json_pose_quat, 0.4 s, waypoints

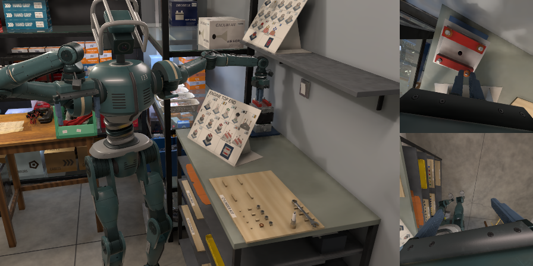R 360 -298 418, 0 0 -100, 0 -100 0, 110. L 87 794 214, 2 -1 -100, 99 -15 2, 14. Base. Camera 1484 -619 842, -75 53 -40, 58 82 1
{"right": {"position": [0.360, -0.298, 0.418], "rotation": [0.000, -1.000, 0.000, 0.001], "gripper": 0.110}, "left": {"position": [0.087, 0.794, 0.214], "rotation": [0.010, 0.758, 0.653, 0.006], "gripper": 0.014}, "base": [0.000, 0.000, 0.000]}

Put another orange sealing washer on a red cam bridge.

{"left": {"position": [0.091, 0.791, 0.209], "rotation": [0.005, 0.758, 0.653, 0.001], "gripper": 0.009}}
